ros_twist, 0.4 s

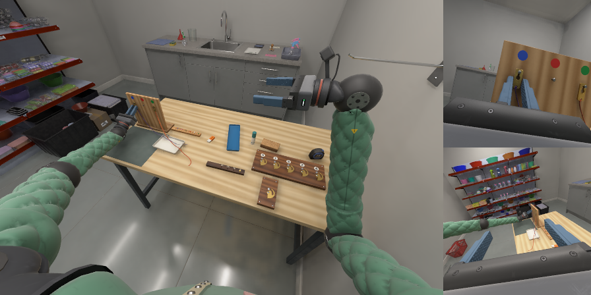R 601 -33 538, 30 94 -16, 95 -30 1, 110. L 1003 731 165, 90 -18 39, -20 -98 0, 18. Camera 144 17 754, 70 11 -71, 16 -99 0

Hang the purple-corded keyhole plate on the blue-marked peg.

right_twist: {linear: {x: 0.001, y: 0.001, z: 0.000}, angular: {x: 0.00, y: 0.00, z: 0.00}}
right_gripper: {position: 0.110}
left_twist: {linear: {x: 0.000, y: 0.000, z: -0.001}, angular: {x: 0.00, y: 0.00, z: 0.00}}
left_gripper: {position: 0.040}
